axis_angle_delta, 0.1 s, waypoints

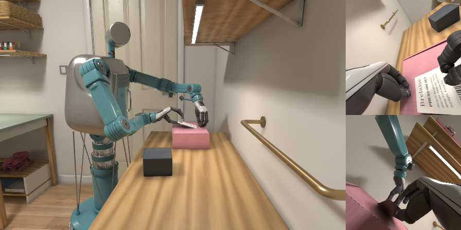R 484 -42 130, 88 1 -48, 48 1 88, 24, tips 16 25 123, 21 65 126, 4 65 125. L 602 -45 100, -2 3 -100, -53 85 3, 5, tips 15 -37 125, 21 -57 125, 4 -57 125. Base. Camera 518 -1210 378, -6 98 -19, 100 6 0

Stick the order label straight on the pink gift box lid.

right position: -0.3 0.0 0.2; rotation: -0.63 -0.24 -0.74 0.1; gripper: 2.1; thumb: 0.0 0.4 0.1; index: 0.0 0.0 0.0; middle: 0.0 -0.1 0.1
left position: 0.1 0.1 -0.3; rotation: -0.09 0.48 0.87 0.3; gripper: 0.5; thumb: 0.0 0.0 0.0; index: 0.0 -0.3 0.1; middle: 0.0 -0.1 0.1
base: 0.0 0.0 0.0
